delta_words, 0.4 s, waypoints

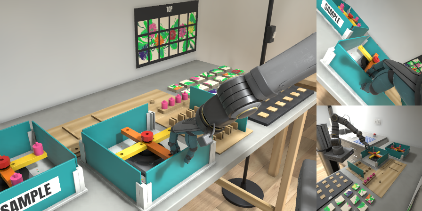R 54 403 571, -3 100 5, -70 -6 71, 14, tips 13 26 105, 20 52 105, 6 53 106. Base. Camera 478, 0 43 90, 100 0 0

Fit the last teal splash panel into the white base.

R right 1 up 38 away 3 ccw 1 open 4t500498500i500503500m500502500 B500500500
